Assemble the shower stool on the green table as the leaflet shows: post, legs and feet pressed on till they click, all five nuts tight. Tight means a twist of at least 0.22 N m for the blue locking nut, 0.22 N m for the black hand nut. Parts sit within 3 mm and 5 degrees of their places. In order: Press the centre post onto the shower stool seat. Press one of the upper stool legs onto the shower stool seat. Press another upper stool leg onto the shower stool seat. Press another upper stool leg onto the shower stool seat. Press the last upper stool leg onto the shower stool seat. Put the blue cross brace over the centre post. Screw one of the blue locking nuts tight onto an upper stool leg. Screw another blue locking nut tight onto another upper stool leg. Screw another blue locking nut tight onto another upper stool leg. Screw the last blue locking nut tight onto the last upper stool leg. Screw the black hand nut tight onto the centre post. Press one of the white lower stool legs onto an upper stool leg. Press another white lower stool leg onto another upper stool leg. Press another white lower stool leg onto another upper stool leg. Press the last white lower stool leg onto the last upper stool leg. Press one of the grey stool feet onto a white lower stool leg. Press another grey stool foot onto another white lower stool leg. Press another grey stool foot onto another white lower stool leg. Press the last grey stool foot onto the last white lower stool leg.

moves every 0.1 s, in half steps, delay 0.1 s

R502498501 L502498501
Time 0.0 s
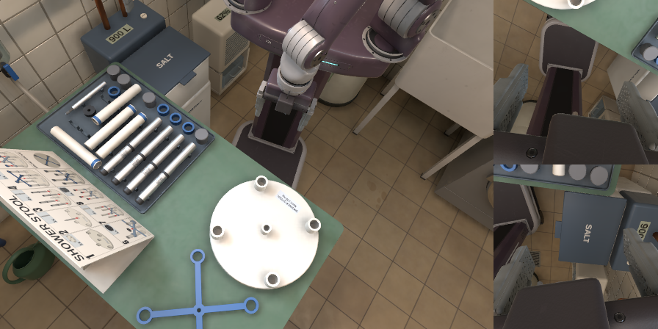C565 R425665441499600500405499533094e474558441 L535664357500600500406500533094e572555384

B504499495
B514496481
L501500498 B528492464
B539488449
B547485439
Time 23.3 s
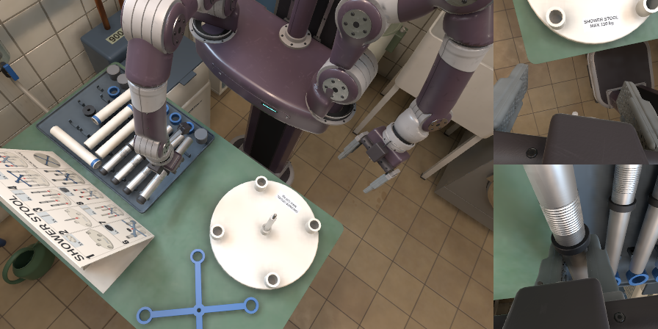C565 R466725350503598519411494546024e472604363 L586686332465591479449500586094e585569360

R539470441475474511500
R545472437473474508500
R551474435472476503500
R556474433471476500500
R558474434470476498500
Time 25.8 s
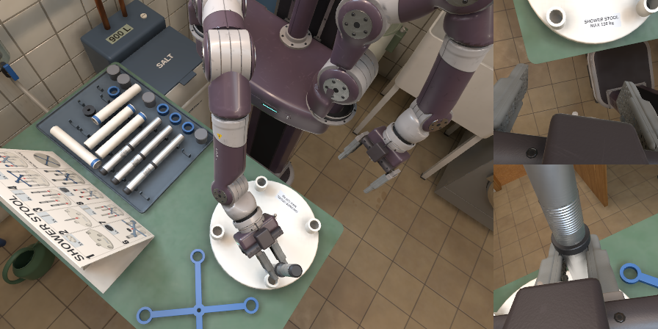C565 R539696272556545431421504439024e501616354 L586686332465591479449500586094e585569360

R503508497485484494500
R500508500489488495500
hold
hold
hold
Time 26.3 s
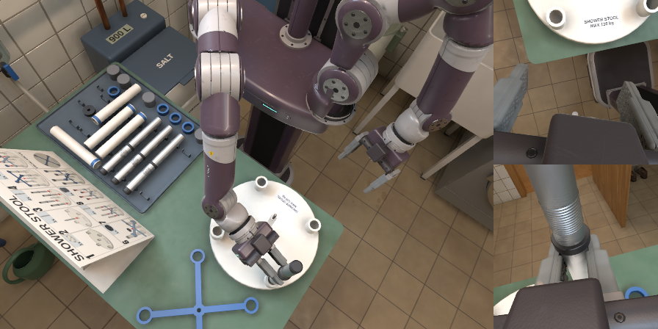C565 R541698271568534435431501428024e498625352 L586686332465591479449500586094e585569360

R498508504
R498518504
R497524503
R497526501
R498536504
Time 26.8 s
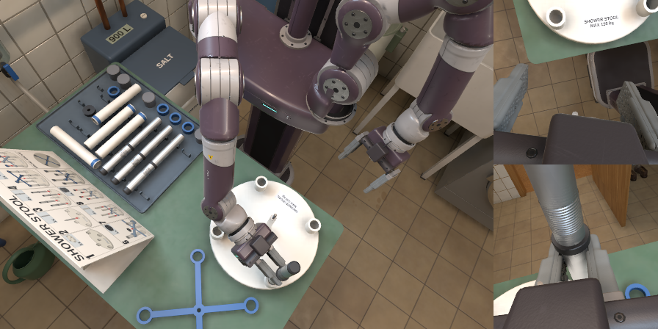C565 R541702270568534435431500428024e498628351 L586686332465591479449500586094e585569360

R500540504
R500534504499500502500
R498524504501500503500
R498518504503500503500
R498526505505502504500
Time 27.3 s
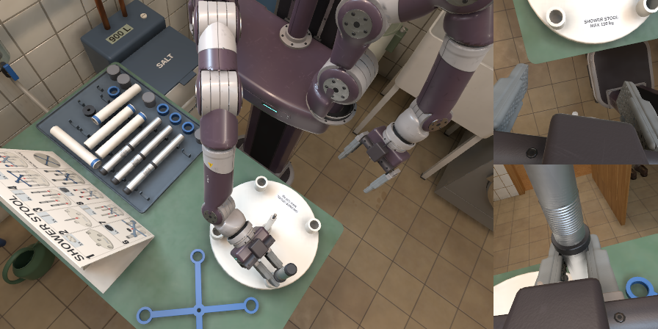C565 R541710270568534435431500428024e498636350 L586686332465591479449500586094e585569360

R498528505507502505500
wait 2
R498514504504500502500
R498502504501500498500
R498494504
R498488504
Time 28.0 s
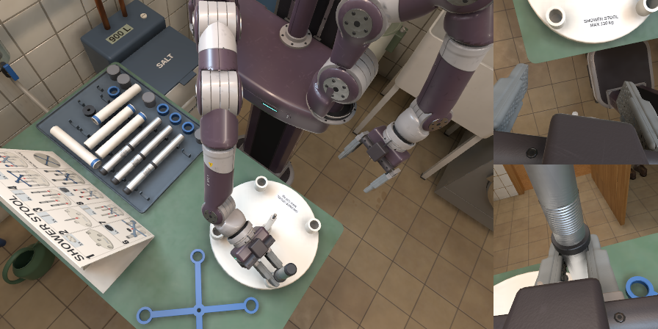C565 R541710270568534435431500428024e498636350 L586686332465591479449500586094e585570360

R498486504
hold
hold
hold
R499500502
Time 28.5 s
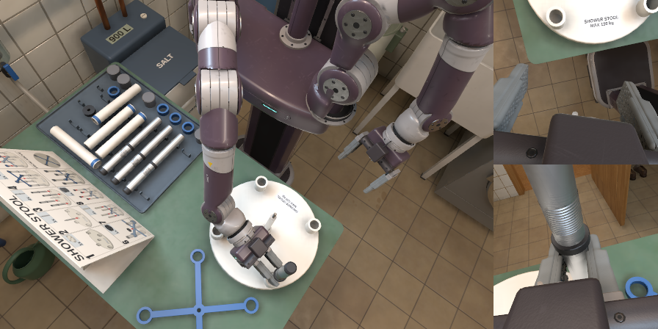C565 R541709271568534435431499428024e498635350 L586686332465591479449500586094e585569360

R499506502
R500506504
R499500506
hold
hold
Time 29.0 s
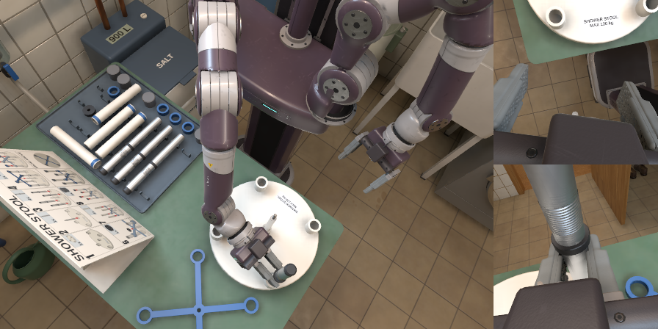C565 R541710270568534435431500428024e498636350 L586686332465591479449500586094e585569360

R499500506500500500513
hold
hold
hold
R491498511
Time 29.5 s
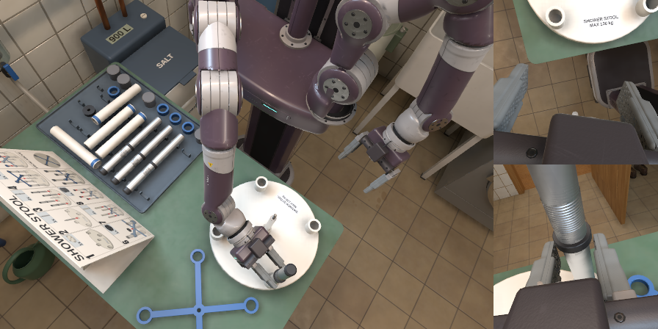C565 R541710271568534435431500428037e498635350 L586686332465591479449500586094e585569360

R475494526
R460492537502504501500
R449494541507508503500
R441500540513514506500
R433506538517522510500
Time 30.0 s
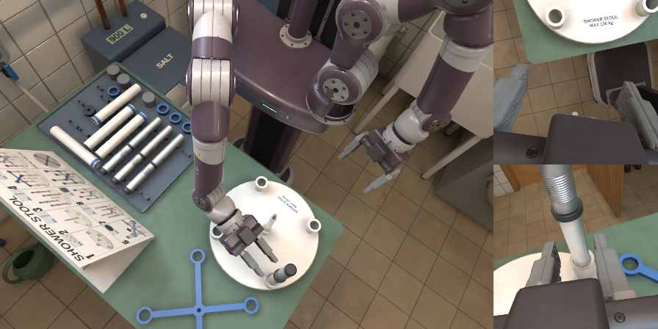C565 R532709278564537433428501431037e494629351 L586686332465591479449500586094e585569360

R426514535523526512500
R423518532523528512500
R419520530523528512500
R417524529523528512500
R414526526522528514500
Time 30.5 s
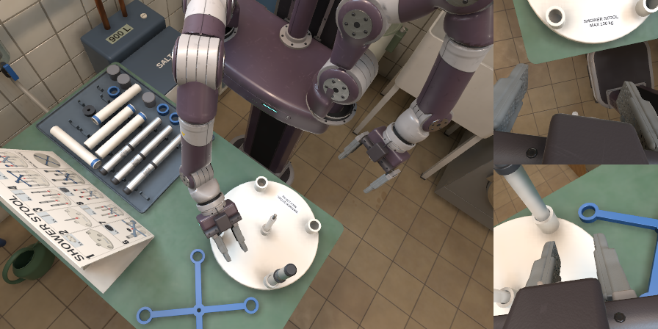C565 R512714286543556429413505451037e489619355 L586686332465591479449500586094e585569360

R412528527522530514500
R411528528523530512500
R410530530525530513500
R413530534525528513500
R414528536526528511500
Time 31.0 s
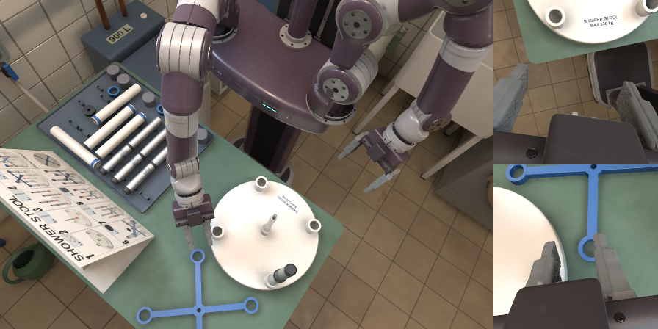C565 R489722293518574435403502476037e483615357 L586686332465591479449500586094e585569360

R418528542526528509500
R422526549529526508500
R430522554530526507500
R438516560531524505500
R447512566531524505500
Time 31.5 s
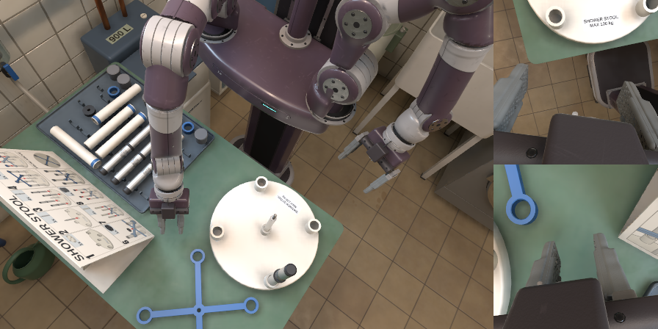C565 R469729305499588453400499499037e477614358 L586686332465591479449500586094e585569360

R454508569531524503500
R461504574532522501500
R463500578533522499500
R466494581533522499500
R471492586533522499500
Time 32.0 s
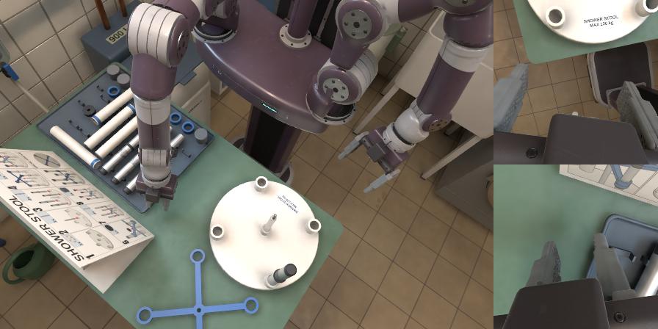C565 R459730321492597477401496517037e472610360 L586686332465591479449500586094e585569360

R478490589532522497500
R483488593531524494500
R487488593530524491500
R493490591529526489500
R496494583526526485500
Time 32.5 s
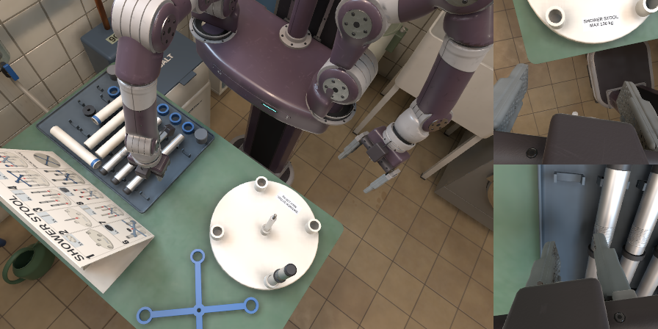C565 R454728347496600508407493537037e466606364 L586686332465591479449500586094e585569360

R501498572522526484500
R505502557521526483500
R507506538516524483500
R506508522514520484500
R504508511509514489500
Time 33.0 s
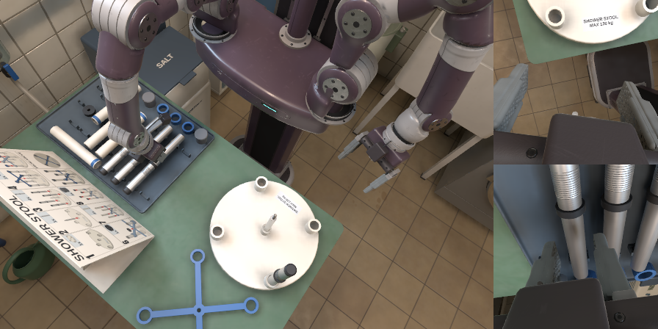C565 R455729361515596525417498556037e458608367 L586686332465591479449500586094e585569360

R503506503505508493500
R502502501502504496500
hold
hold
R500512504
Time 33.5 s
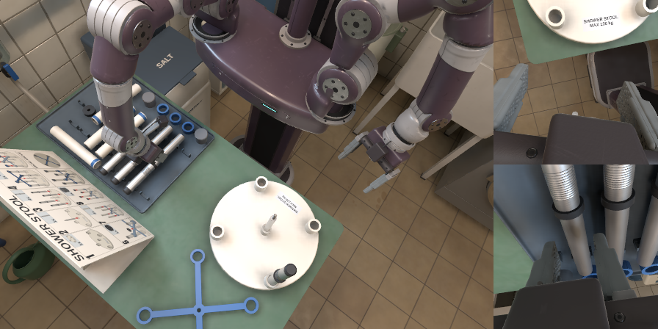C565 R455730362520594527421500561037e456611367 L586686332465591479449500586094e585569360

R500526504
R501536503
R500538500
R501534503
R499524502
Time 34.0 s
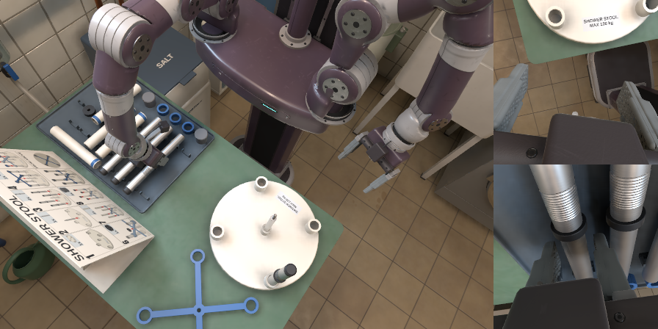C565 R455738362521594527420500561037e455617365 L586686332465591479449500586094e585569360

R499512502
hold
hold
hold
R502498501500500500463
hold
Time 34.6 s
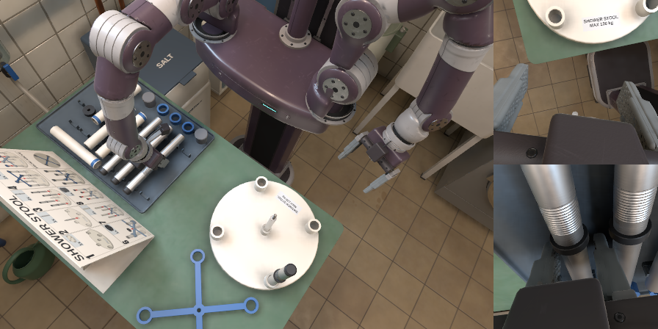C565 R455740362520594527421500561037e454620365 L586686332465591479449500586094e585569360

hold
hold
R499486502
R499464502
R500448500497494503500
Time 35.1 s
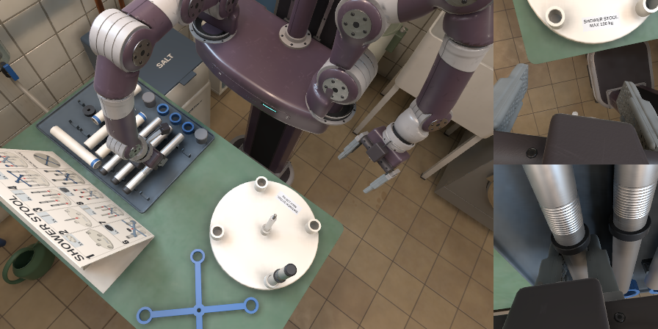C565 R455739362521594527420500561024e454619365 L586686332465591479449500586094e585569360

R503442499494488508500
R512442492491478516500
R526440481487468520500
R542440468480462520500
R559442456475462517500
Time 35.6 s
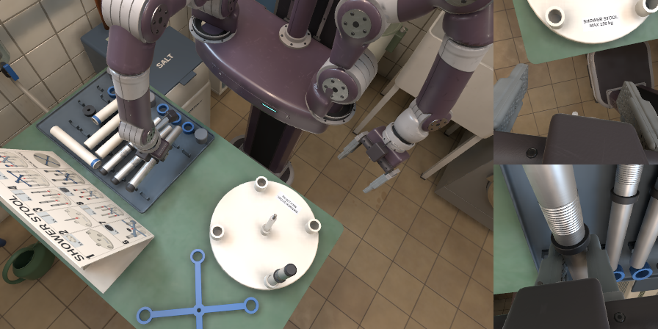C565 R459723358504598520411494545024e463603367 L586686332465591479449500586094e585569360

R573450449473462512500
R583454445469464506500
R590458444467466501500
R594462445466466494500
R594466450465468489500
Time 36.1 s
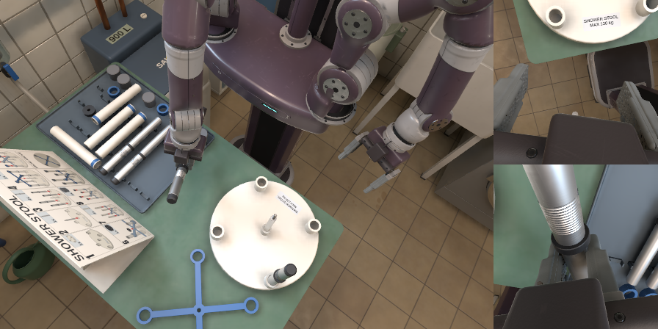C565 R477712345492600495402493517024e485589372 L586686332465591479449500586094e585569360

R594466450465470489500
R598468451466470487500
R601470455467472485500
R601468455465472485500
R601468455465472485500
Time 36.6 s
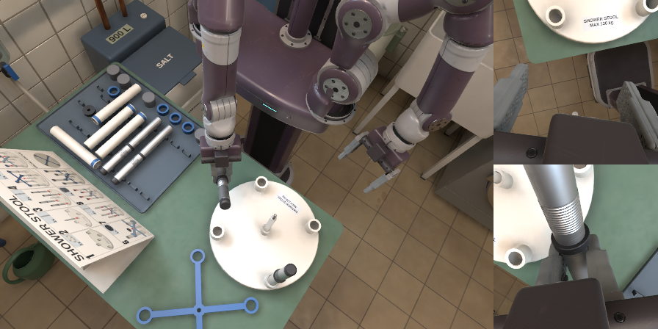C565 R506701330509592463401505487024e497583376 L586686332465591479449500586094e585569360

R603468456468472484500
R603468456468470484500
R602470457468472484500
R601474459468472484500
R602478462468472484500
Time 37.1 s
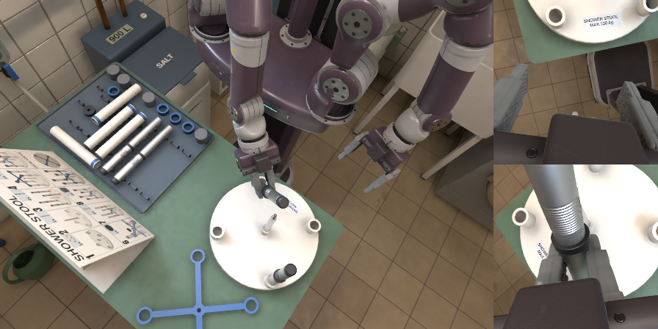C565 R534693319533576443409509460024e507585377 L586686332465591479449500586094e585569360

R599482463468472484500
R596490466469472482500
R594500469469472482500
R587512477468474484500
R575524483468476484500
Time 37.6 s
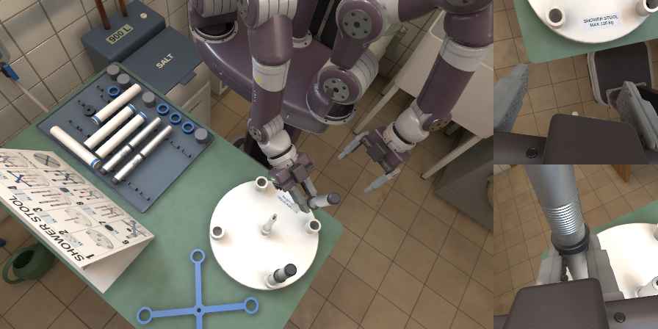C565 R561691310558552437424507436024e516595371 L586686332465591479449500586094e585569360

R559532489473482486500
R537534495478488490500
R520526500485492494500
hold
hold
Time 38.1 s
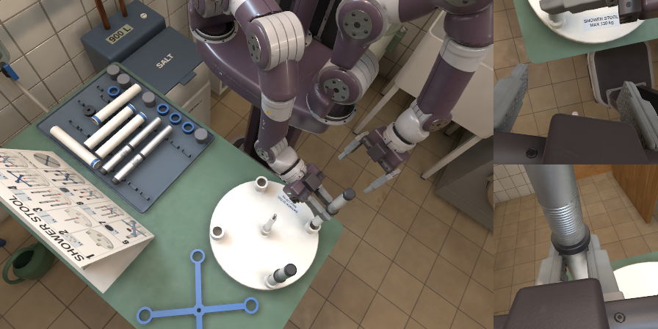C565 R573698309570534438433501425024e523612365 L586686332465591479449500586094e585569360

R496500500
hold
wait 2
R498500499
hold
R498498499
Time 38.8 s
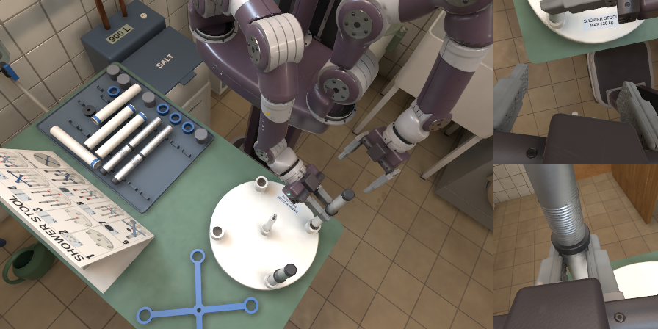C565 R573698308570534437433500426024e523613364 L586686332465591479449500586094e585569360

hold
hold
R497508501
R498516499
R498524499
R497528501
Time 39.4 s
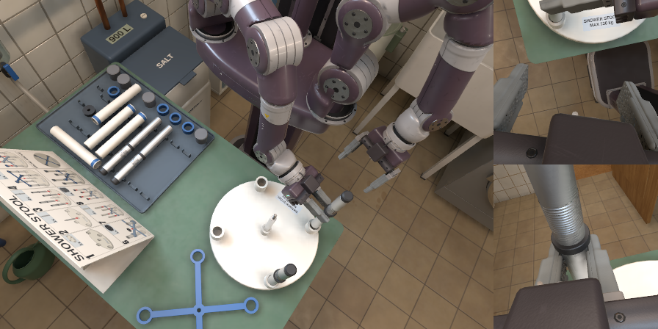C565 R573700308570534437433500426024e523615363 L586686332465591479449500586094e585569360

R497536503
R499540502
R499534502499500502500
R498524504501500503500
R497518503503500503500
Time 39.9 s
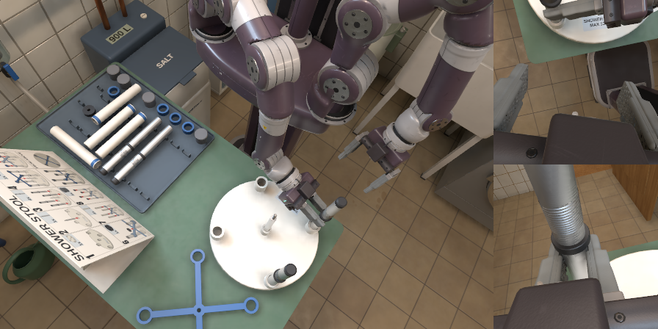C565 R573710307570534437433500425024e524624361 L586686332465591479449500586094e585569360

R497524503505500504500
R497526503
hold
R497524503
hold
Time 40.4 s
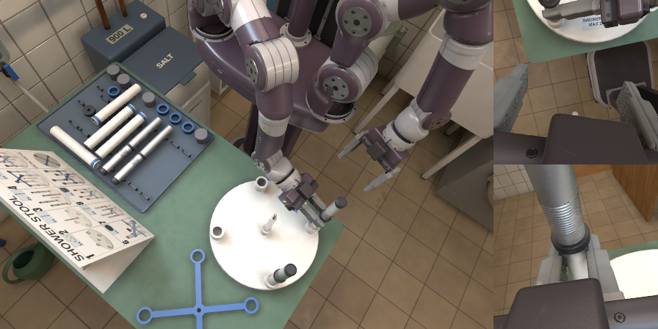C565 R573710307570533437434500425024e524625361 L586686333465591479449500586094e585569360

R497520503
R497512503503502503500
R497502503502502501500
R497494503
R497488503
R497486501
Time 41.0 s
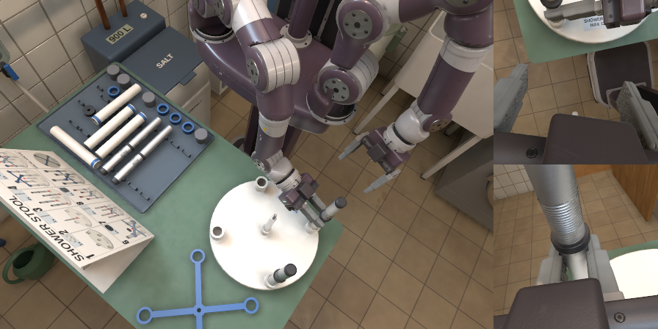C565 R573710307570534437433500426024e524625361 L586687332465591479449500586094e585570360

hold
R499492502
hold
R501496503497500501500
R501502503
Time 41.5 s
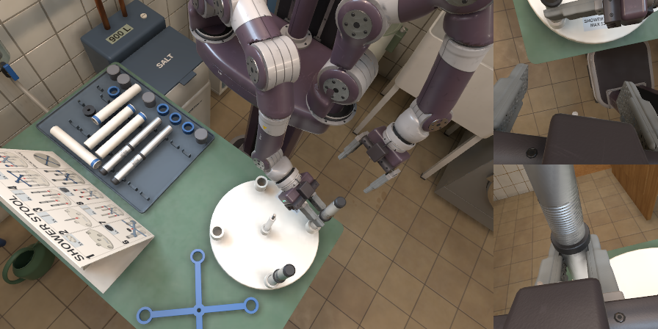C565 R573709307570534437433501426024e524624362 L586686332465591479449500586094e585569360

R499506502
hold
R497500503
hold
hold
R497500503501500498513
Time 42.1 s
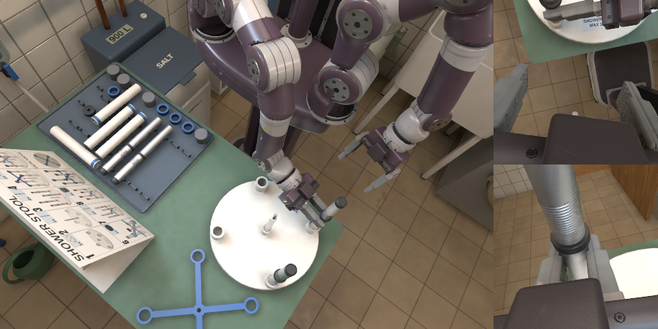C565 R573710307570534437433500426024e524625361 L586686332465591479449500586094e585569360

hold
hold
hold
R490496509
R473494525
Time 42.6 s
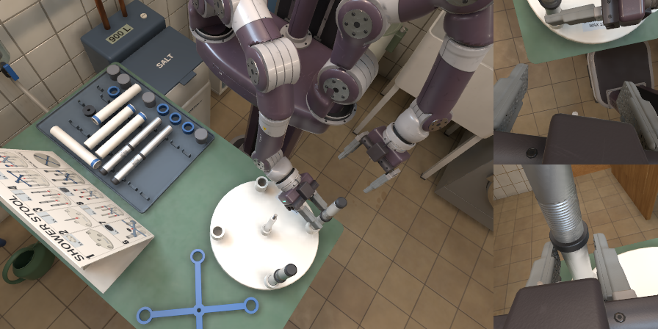C565 R573711308570534437433500426037e524625361 L586686332465591479449500586094e585569360

R454494539504502502500
R441496544511506505500
R428500545520512509500
R416506546527516512500
R406510544533520515500
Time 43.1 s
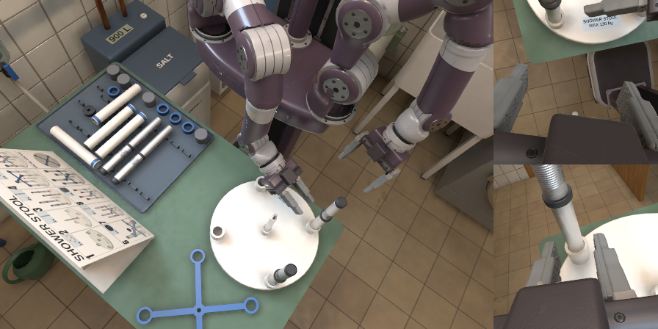C565 R558710318564544437428504430037e518618362 L586686332465591479449500586094e585569360

R403514542535522515500
R401516542532524516500
R399518541532526516500
R397520540534526517500
R395520539533526519500
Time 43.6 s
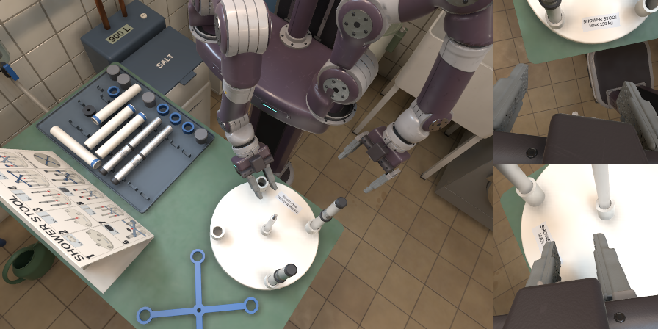C565 R532714328543569442414512450037e507606365 L586686332465591479449500586094e585569360

R395518539531526518500
R395518541532526516500
R395518541532528516500
R394516543532528516500
R397514546535528515500
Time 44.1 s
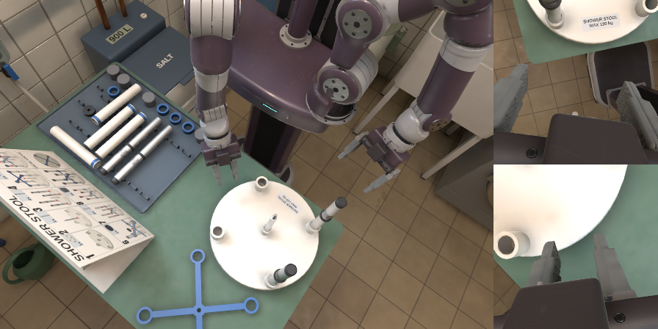C565 R505719338520588457404510474037e494599366 L586686332465591479449500586094e585569360

R396514548536530514500
R398514549536530512500
R397514551536530512500
R397512551536532512500
R396510552537532510500
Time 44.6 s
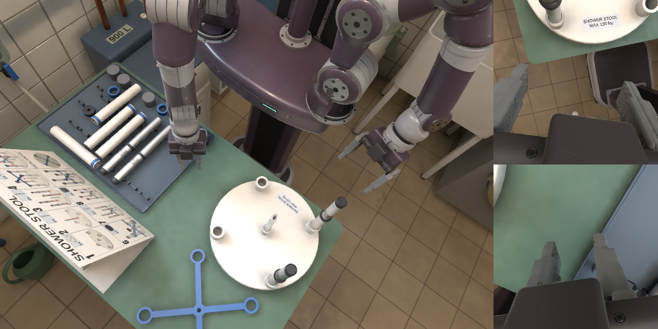C565 R481723350505598481400505499037e480597368 L586686332465591479449500586094e585569360

R394508552536534507500
R395506550535538505500
R401506546534540502500
R414510545532542497500
R437514538528542491500
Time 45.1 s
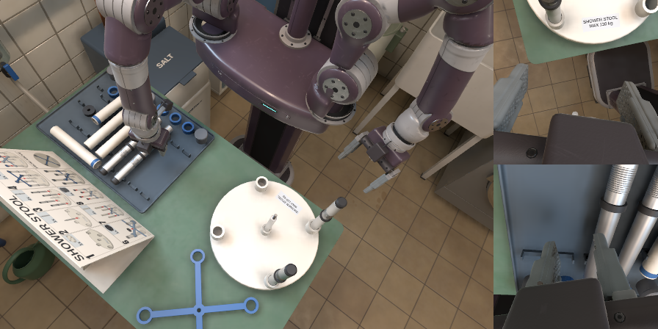C565 R452726364501599515406496535037e461601370 L586686332465591479449500586094e585569360

R463514525522538486500
R482514516515532485500
R497510507509522489500
R503506503505512493500
R502502501502506496500
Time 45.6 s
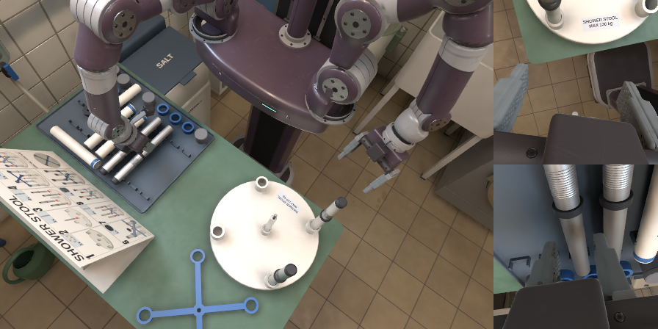C565 R445730369519594527419499559037e449610372 L586686332465591479449500586094e585569360

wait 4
R501498503
hold
R501498503
hold
hold
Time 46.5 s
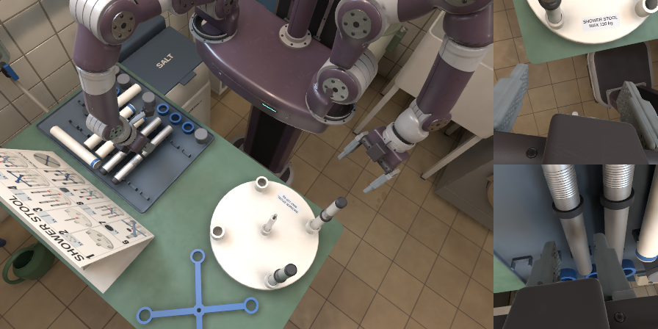C565 R445730369520594527420500560037e448610372 L586686332465591479449500586094e585569360

R501512503
R502526501
R502536501
R501540503
R499534502
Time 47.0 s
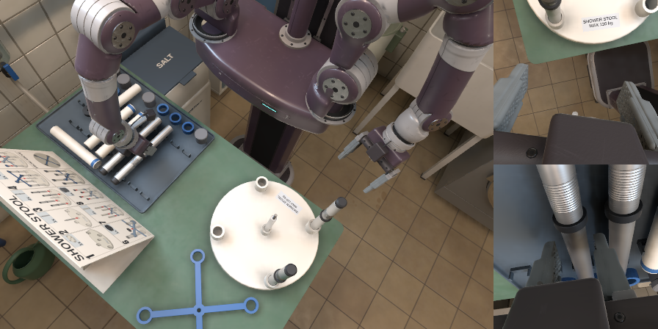C565 R446735369521594527420500560037e447615371 L586686332465591479449500586094e585569360

R499524502
hold
R501502503
hold
hold
R500500500500500500463
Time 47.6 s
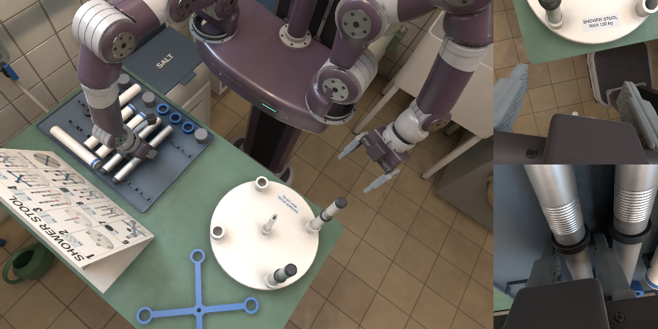C565 R445740369520594527420500560037e446620370 L586686332465591479449500586094e585569360

hold
hold
R501498503
R501494503
R499478502
R499458502499500502500
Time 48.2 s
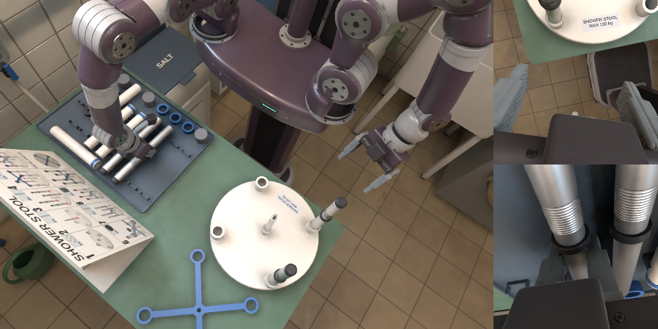C565 R445740369520594527420500560024e446620370 L586686332465591479449500586094e585569360

R500450500498496505500
R501454498495490511500
R501458492488484517500
R503460484482480521500
R509462475479480519500
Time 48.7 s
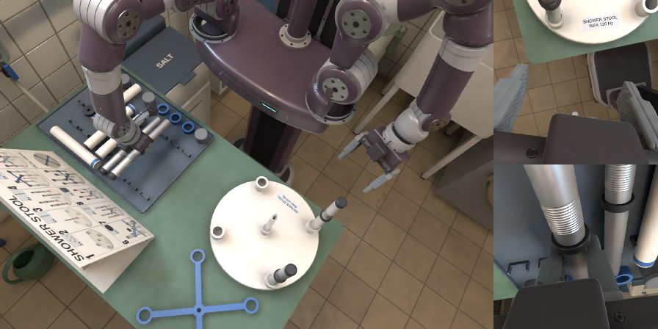C565 R445729368511597524417496555024e451607372 L586686332465591479449500586094e585569360

R516464468476480516500
R524468460474480510500
R530472456471480507500
R535474450467480505500
R540474448466480503500
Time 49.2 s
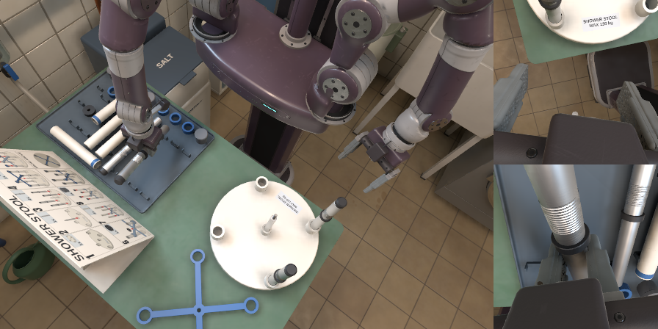C565 R450720359495600501408495540024e462596374 L586686332465591479449500586094e585569360

R544476445467482501500
R547480444467484501500
R548480440464484502500
R547476438464484502500
R547472438464486502500
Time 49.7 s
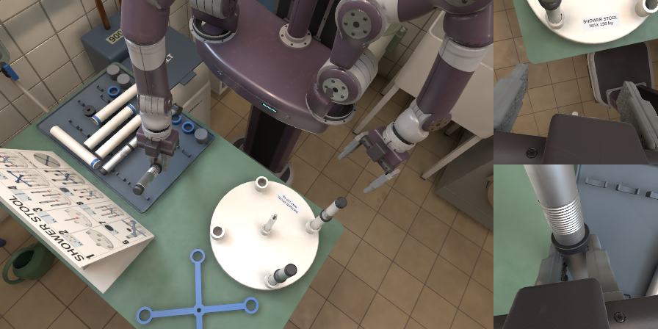C565 R462714343495595470403502524024e470591374 L586686332465591479449500586094e585569360

R550470437463486504500
R555468435463488505500
R558466434465488504500
R562462433463486504500
R567462433463486504500
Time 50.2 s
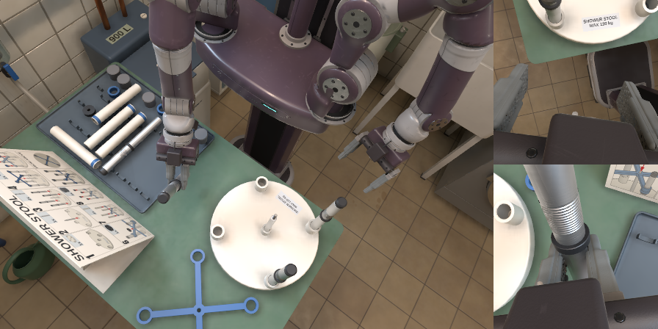C565 R476706326497581442401504511024e480591372 L586686332465591479449500586094e585569360

R568464436463488504500
R568468436463490504500
R566474439462490503500
R561480446462490503500
R545492457464492502500
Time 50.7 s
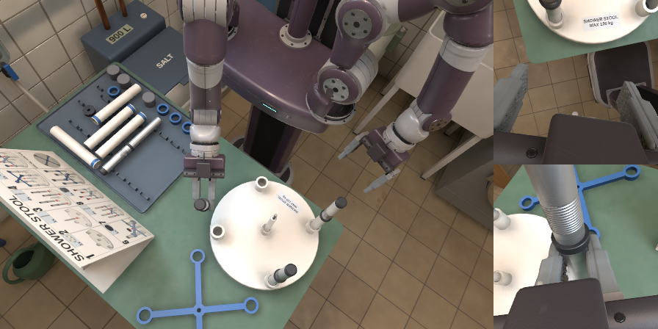C565 R494697309502558419400503499024e493596368 L586686332465591479449500586094e585569360

R529504469469494502500
R514510484473496501500
R502512495482498501500
R498508499488498501500
R499502502496500500500
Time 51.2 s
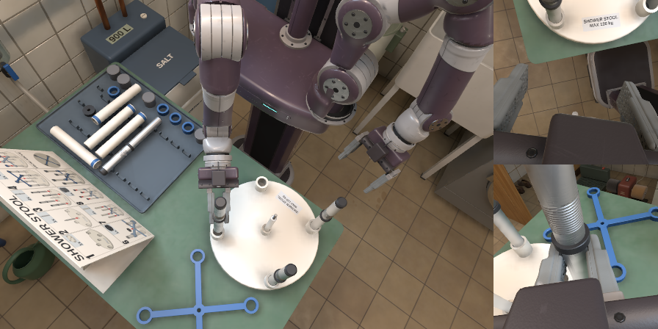C565 R502697301506537407400501494024e498609362 L586686332465591479449500586094e585569360

R498498504
hold
hold
hold
R497500501
hold
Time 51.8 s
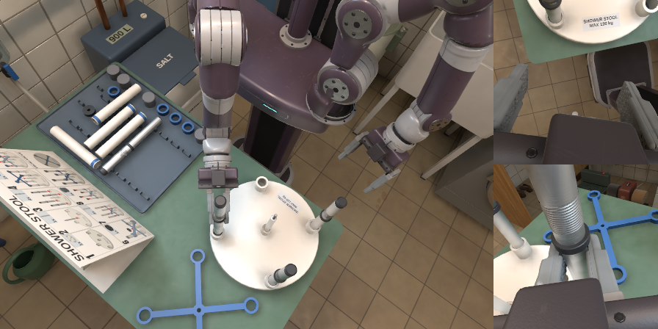C565 R502698301506534406400500494024e498610361 L586686332465591479449500586094e585569360

R497498503
hold
hold
R499498502
R500502500499500502500
R502512501
